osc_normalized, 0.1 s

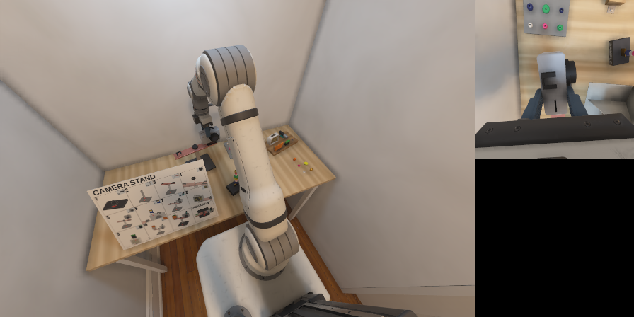R 634 31 235, 0 0 -100, -99 -14 0, 40. Base. Camera -5 121 774, 59 -25 -77, -38 -92 0

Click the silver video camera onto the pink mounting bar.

[0.001, 0.000, -0.018, 0.000, 0.000, 0.000, 0.46, 0.000, 0.000, 0.000]
